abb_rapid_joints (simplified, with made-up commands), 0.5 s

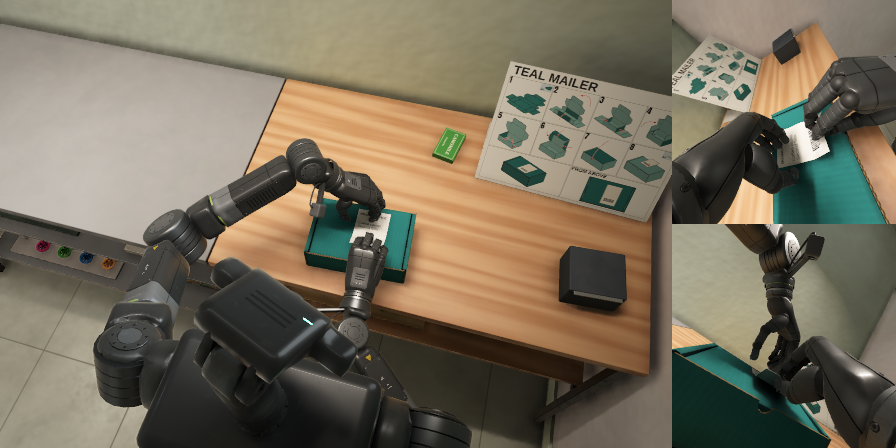R joints 2 12 -48 113 -74 -48 73, 445 -23 885, 83 4 -55, 55 4 83, 0, tips 16 40 124, 21 51 125, 5 51 125, -13 46 121, -27 49 110. L joints 59 21 -56 85 72 -72 -21, 505 5 890, -4 -1 -100, -32 95 0, 40, tips 15 -19 124, 21 -74 125, 4 -74 125, -13 -75 122, -27 -76 109. Torso joints 295. Base. Camera -85 -153 1969, 45 16 -88, 28 -96 -4
T_ROB_R: MoveAbsJ [2.0,12.1,-47.7,113.4,-73.6,-47.9,73.5], v10, fine, tool0;
T_ROB_R: g_MoveTo 0.0;
T_ROB_R: Set_thumb [15.6,39.8,124.0];
T_ROB_R: Set_index [21.3,50.6,125.0];
T_ROB_R: Set_middle [4.5,50.9,124.5];
T_ROB_R: Set_ring [-12.7,46.4,121.3];
T_ROB_R: Set_little [-27.3,49.1,109.6];
T_ROB_L: MoveAbsJ [59.4,21.0,-55.8,84.9,71.7,-71.5,-21.2], v10, fine, tool0;
T_ROB_L: g_MoveTo 39.5;
T_ROB_L: Set_thumb [15.3,-19.4,123.9];
T_ROB_L: Set_index [21.2,-74.2,125.2];
T_ROB_L: Set_middle [4.0,-73.7,125.4];
T_ROB_L: Set_ring [-12.6,-74.7,121.6];
T_ROB_L: Set_little [-27.4,-76.4,109.1];
Set_torso [295.2];
Set_base [0.0,0.0,0.0];

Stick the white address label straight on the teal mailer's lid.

T_ROB_R: MoveAbsJ [1.9,12.0,-47.7,113.4,-72.8,-48.0,72.9], v10, fine, tool0;
T_ROB_R: g_MoveTo 0.1;
T_ROB_R: Set_thumb [16.3,50.9,120.0];
T_ROB_R: Set_index [20.5,43.6,122.2];
T_ROB_R: Set_middle [4.7,46.2,121.9];
T_ROB_R: Set_ring [-11.7,44.6,120.4];
T_ROB_R: Set_little [-27.4,49.5,109.6];
T_ROB_L: MoveAbsJ [59.2,16.2,-57.4,78.9,72.4,-70.4,-27.7], v80, fine, tool0;
T_ROB_L: g_MoveTo 40.2;
T_ROB_L: Set_thumb [15.4,-19.3,123.9];
T_ROB_L: Set_middle [3.9,-73.7,125.4];
T_ROB_L: Set_ring [-12.6,-75.0,121.6];
T_ROB_L: Set_little [-27.2,-76.2,109.1];
